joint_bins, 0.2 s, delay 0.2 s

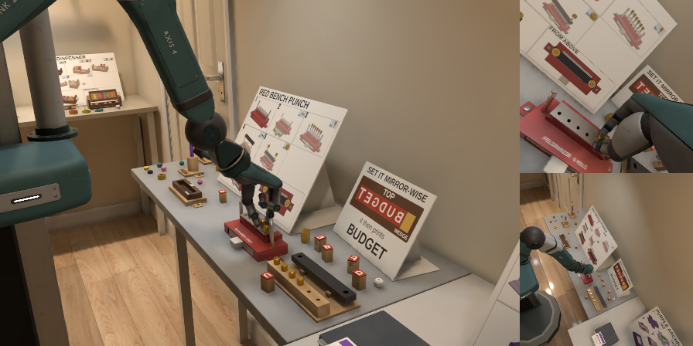R joints -85 43 117 -17 0, 95 529 63, 0 0 -100, 9 100 0, 0, tips 16 35 124, 16 57 126, 7 45 63. Torso joints 666. Base. Camera 897 98 474, -84 45 -32, 48 88 -3

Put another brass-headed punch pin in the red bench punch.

128 128 128 128 128 11 128 123 129 128 134 129 128 128 128 128 128 128 128
